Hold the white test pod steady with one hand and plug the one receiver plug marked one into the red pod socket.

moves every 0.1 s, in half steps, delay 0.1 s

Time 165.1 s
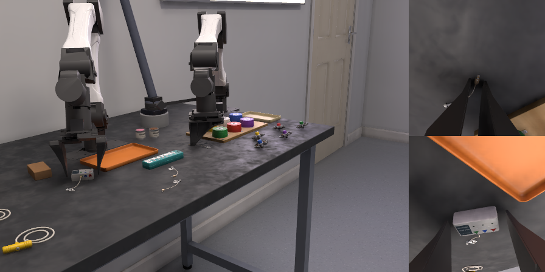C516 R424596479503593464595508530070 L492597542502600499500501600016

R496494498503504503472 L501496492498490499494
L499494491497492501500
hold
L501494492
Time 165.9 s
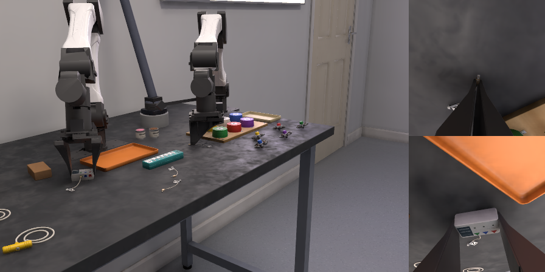C516 R424596480503593465595509530050 L492597542502600500498501600004

R497492507506502502500 L502490494498498499500
R494480515509500504500 L507470505502498496500
R496464520513498501500 L510444513503500497500
R513434505506502492500 L499414502497500503500
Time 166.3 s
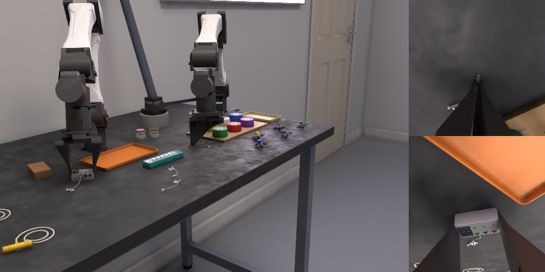C516 R424596480503594465595508530049 L492597542502600500498500600004

R538402477493506480500 L486386472483498514500
R579376432468510458500 L475362416453498528500
R621362399449514435500 L467342364426496540500
R661382412449512415500 L476344338409494550500
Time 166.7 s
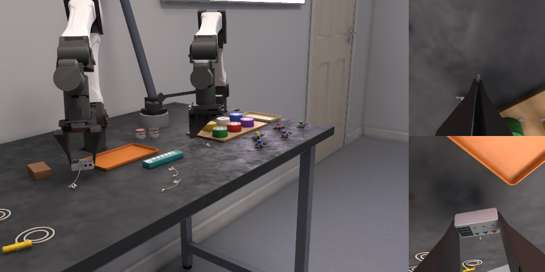C516 R426587478506593465596505529049 L491589540500600498498502600004

R693410439460506400500 L489352321398494556500
R711428468477498390500 L505356324394498559500
R720440498494490387500 L518364340394504559500
R716442533512480385500 L529386360397510558500
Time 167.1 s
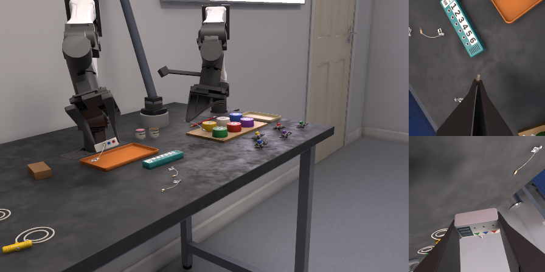C516 R447574468535577447593477528049 L490574521480590462490537593004

R711432561522472388500 L537400381399516555500
R695424587531464391500 L547392411395524549500
R675422614542456396500 L553384442391532541500
R647424639553446407500 L558390481389540531500
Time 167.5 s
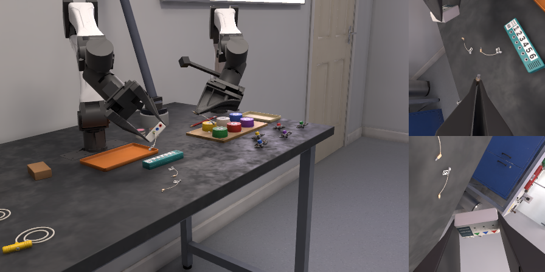C516 R475570475572556458569436533049 L497565504461562432478566572004

R618424661561438417500 L561408520391546521500
R583426677567428430500 L558438562397550508500
R555430688568424442500 L557470596404552496500
R523448686566424458500 L553506616416548488500
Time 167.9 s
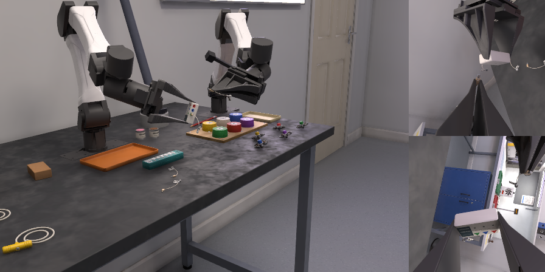C516 R493563495594531490533409526049 L508551502446520418477590537004

R500468674559428473500 L545528619430540481500
R489484639547442485500 L525546589448526480500
R486496600534456493500 L499552549466512483500
R487496562521472496500 L464538509479508487500
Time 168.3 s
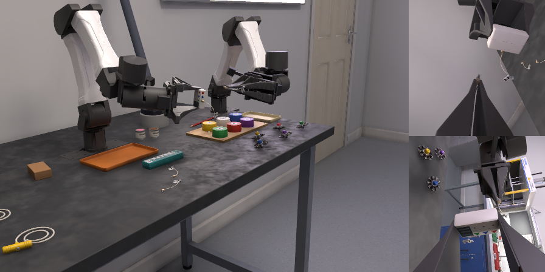C516 R497560520595515528514401505049 L517552515435497424485598510004

R490496535 L438522482491506492500
L425512477495508496500
L430506477497508497500
L455506479
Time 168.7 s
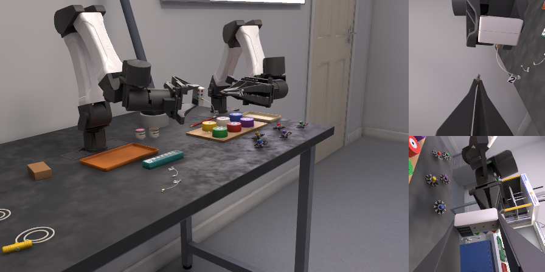C516 R496559526592511538512401499049 L512555517431495427489599503004

hold
hold
hold
hold
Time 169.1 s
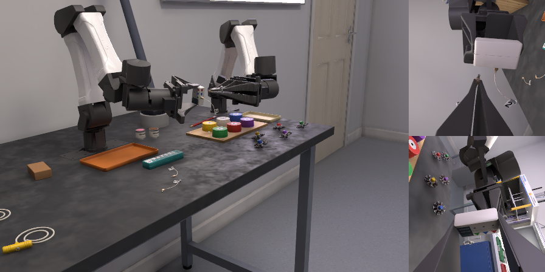C516 R496559526592511538512401499049 L505554516429494430490599502004

hold
hold
L504514484
hold
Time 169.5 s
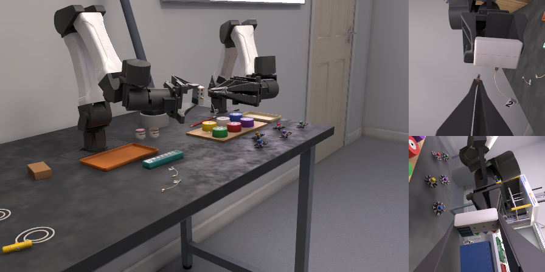C516 R496559526592511538512401499049 L505554516429494430490600502004

hold
hold
hold
L501502487510494507500
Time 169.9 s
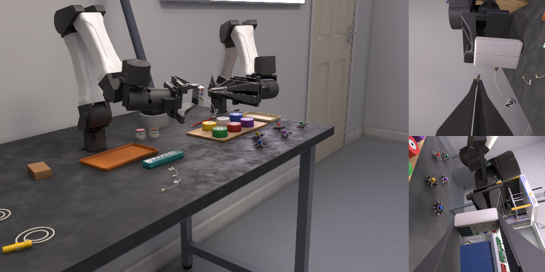C516 R496559526592511538512401499049 L505554516429494430490600502004

L498492490521492513500
L492488488525490517500
L485488489527492518500
L479486493
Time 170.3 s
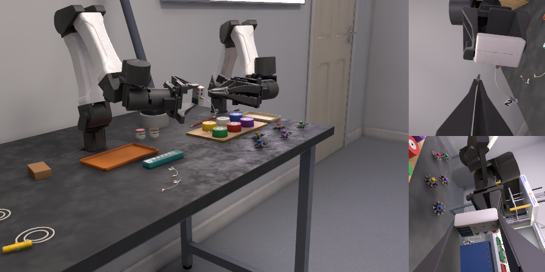C516 R496559526592511538512401499049 L506554515431495428487599506004

L477484499
hold
hold
hold
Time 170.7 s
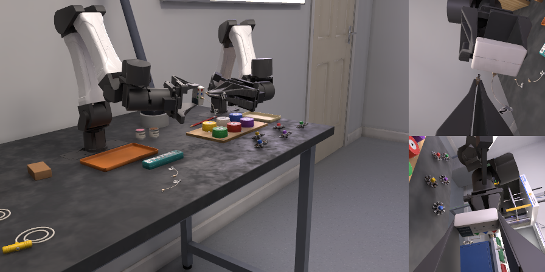C516 R496559526592511538512401499049 L503555514431497427483598512004

hold
hold
hold
hold
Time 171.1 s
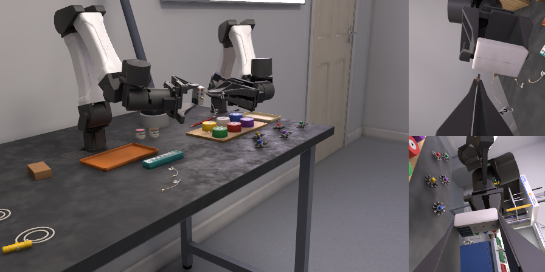C516 R496559526592511538512401499049 L503555514432497427483598512004

hold
R504502502507502503500 L495482507505502504500
R509498493510508507500 L496486509506508507500
R513498490512510507500 L495486511507508509500
R515498491511512509500 L495486511507510509500
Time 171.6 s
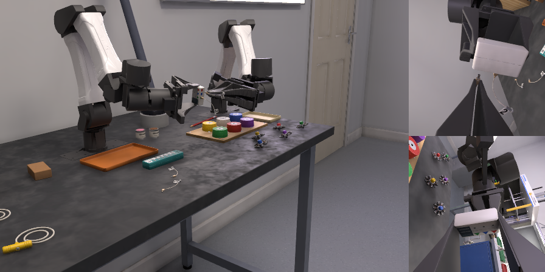C516 R496558526592511538512401498049 L503555514432497427482598513004

R514498493 L493488510508508508500
R512498497510508507500
L494488508503506503500
hold
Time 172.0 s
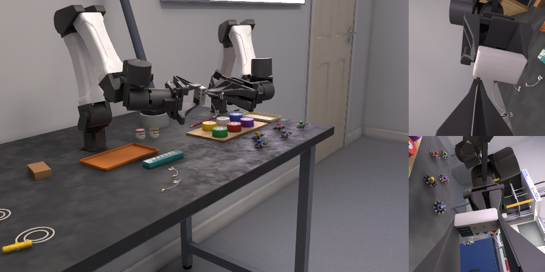C516 R497559525593512535514401495049 L503554514430497428479597516004

hold
hold
hold
R507500488501506503500 L489486511498508499500
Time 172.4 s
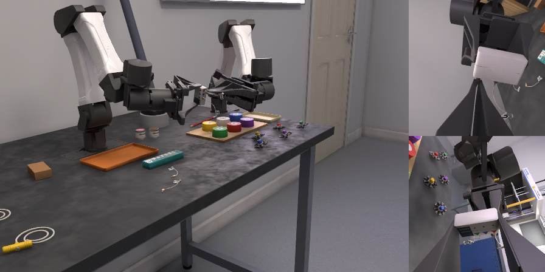C516 R497558525593512535515401493049 L503554514430497429479596517004

R510500481499510502500 L481484514494512498500
R516502468497518503500 L468478523491518496500
R521504455496526505500 L456474538487528495500
R528504440496534505500 L441470551485536494500
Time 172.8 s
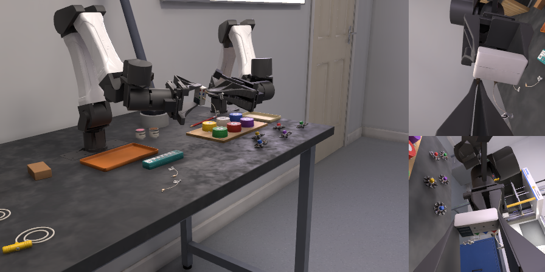C516 R497558525593512535515401493049 L503554515430497429479596517004

R532506425495542507500 L426464566482548490500
R535508406494552508500 L410460583479558489500
R540508391494560508500 L398458598476568485500
R539508388494562508500 L397458600476568485500
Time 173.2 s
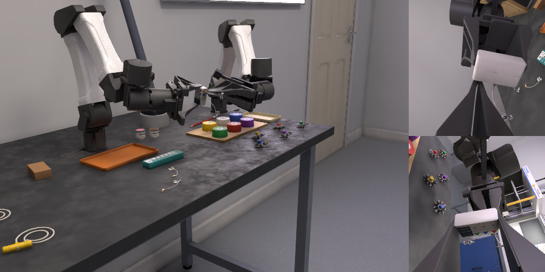C516 R498559524594512533516401493049 L502554515429496430478596516004

R538506390 L399460598
hold
L400462597478566484500
hold
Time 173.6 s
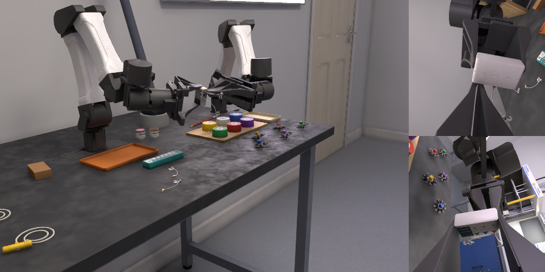C516 R498559524594513532516402493049 L501553516428495431478596515004

hold
R528504423495542507500 L430468568482546490500
R518502453498526506500 L458474538487526495500
R509500478499512502500 L481482518494512498500
R500498500502500501500 L504488502497500501500
R493498512502492501500 L517492490500492504500
R488496523503486499500 L529494484502486505500
R488496523 L531494483500484504500
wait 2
R492498509502494501500 L511486494497494503500
R495500502502498501500 L503484499495498502510
R497500501 L502484501
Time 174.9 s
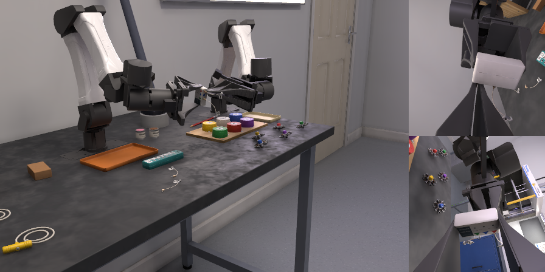C516 R497559525593512534516401493049 L503554514430497428479596517004

R497500501
L502486501
R497500503 L504484502
R493498510502494501500 L507476509492500499500
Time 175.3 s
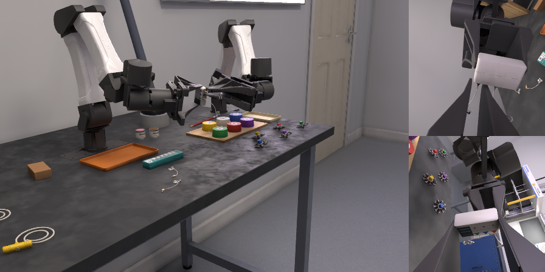C516 R497559525593512533516401493049 L503554515430497429479596516014

R491500516502490501500 L509468519490502498500
R494510508500498504500 L514468528490504498500
R499522491496508509500 L522468535491506496500
R506534461483520514500 L537468546491508496500
R509544428470534520500 L552466552491510496500
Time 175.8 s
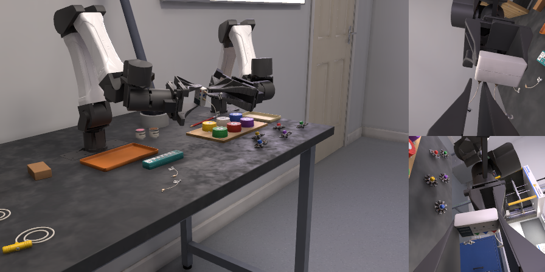C516 R497559525593513534516402493049 L504554516430496429479596516014

R500556387453546528500 L570464556491506496500
R489558352439554537500 L580464558491502496508
R464560330428556547500 L574466551493500497500
R433564326424554561500 L556466543493500497500
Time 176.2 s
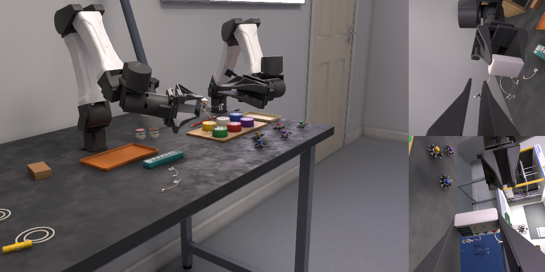C516 R497566514595525516525403501049 L513553520430497429479596516021

R398564337426548573500 L530468532
R365560351430542583500 L507470525493504497500
R337552376437532593500
R315540399446524601500
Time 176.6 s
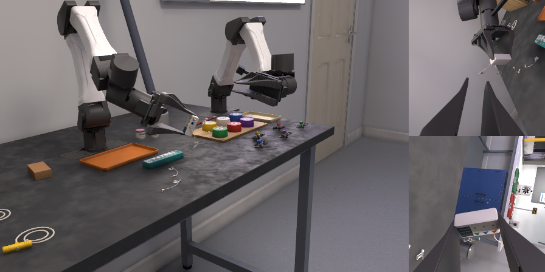C516 R489572490586547480551416521049 L522552524431497428479597515022

R298530429456514608500
R284524456470506611500
R275524487488498615500
R271522511503492614500
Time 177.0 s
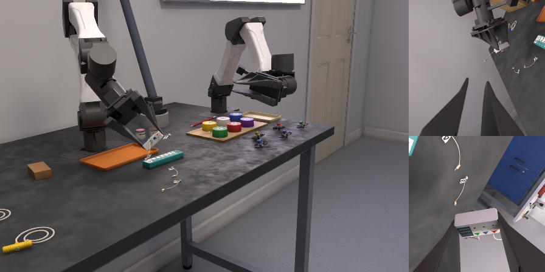C516 R465576475557569455582450528049 L521553524431497428479597515022

R284514521514488606500
R307508520517488592500
R347526507513490571500
R389550496507494551500
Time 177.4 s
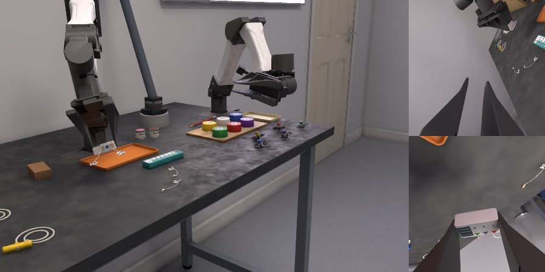C516 R437578473521586454596491527049 L521553524431497428479597515022

R429576504506496533500
R456596521507498520500
R474598530510498513500
R482580527509498508500
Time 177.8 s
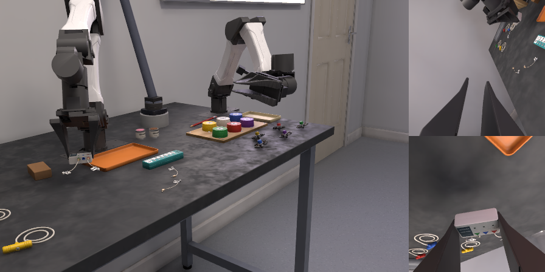C516 R425586475505591459596508528049 L521553524431497428479597515022

R488552512
R491534501499500506500
hold
hold
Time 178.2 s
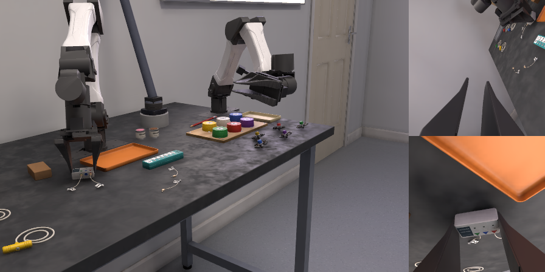C516 R423596480503594465595508529049 L521553524431497428479597515022

R492512494498500504500
hold
hold
R494510499498498504520
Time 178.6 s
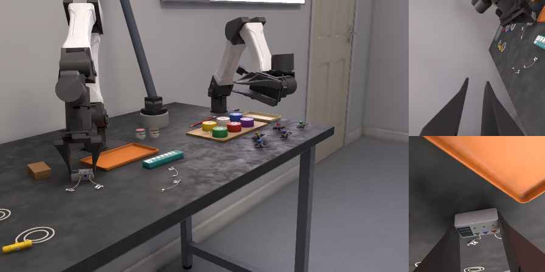C516 R423596479502593464595509529049 L521553524431497428479597515022

hold
hold
R494510499
hold
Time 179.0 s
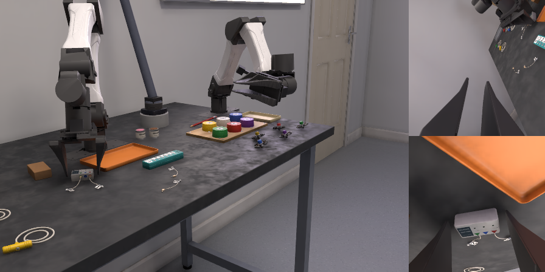C516 R423596479502593464595509529069 L521553524431497428479597515022

hold
R493506501500500504500
R495492511505502504500
R496476520507502503500
R496462529513498501500
R496444531516492498500
R491420522512488497500
R483402514510486496500
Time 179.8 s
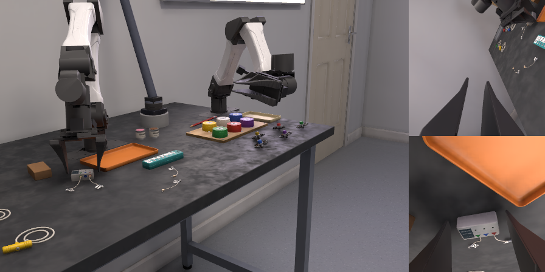C516 R423594482502595468595508529069 L521553524431497428479597515022

R471386503504490495500
R463378491497494497500
R465390485493498497500
R473412486491498496500
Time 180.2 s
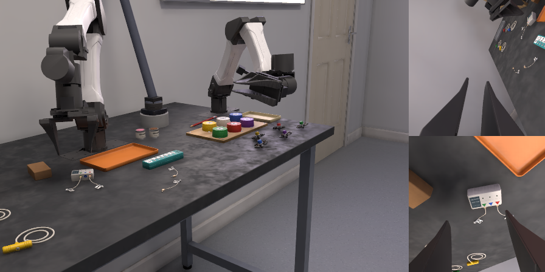C516 R419580480503595468595507530069 L521553524431497428479597515022

R486442496494498498500
hold
hold
hold
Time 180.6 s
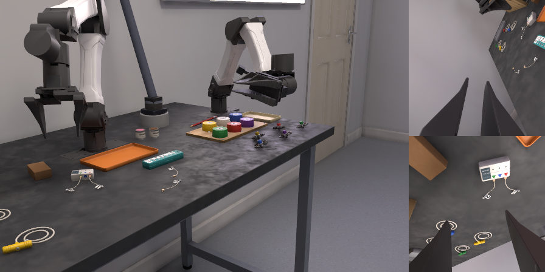C516 R416571477503593464596508528069 L521553524431497428479597516022

hold
hold
hold
hold
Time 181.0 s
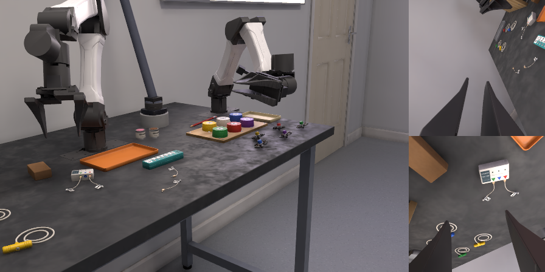C516 R416571478503594465596508528069 L521553524431497428479597516022

hold
hold
hold
hold
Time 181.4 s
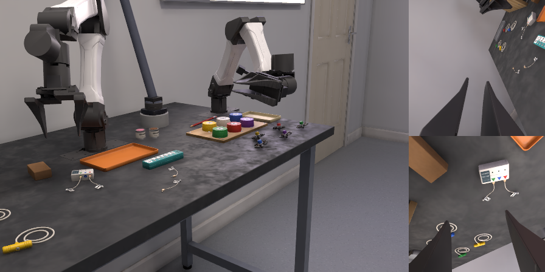C516 R416571478503594465596508528069 L521552524431497428479597516022

hold
hold
hold
hold
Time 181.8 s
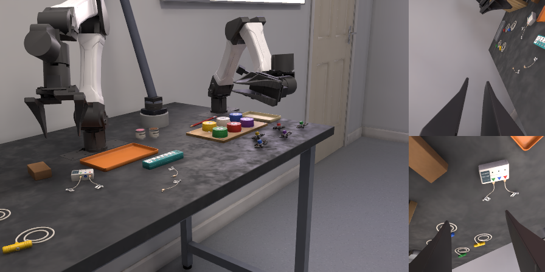C516 R416571478503594465596508528069 L521552524431497428479597516022

done
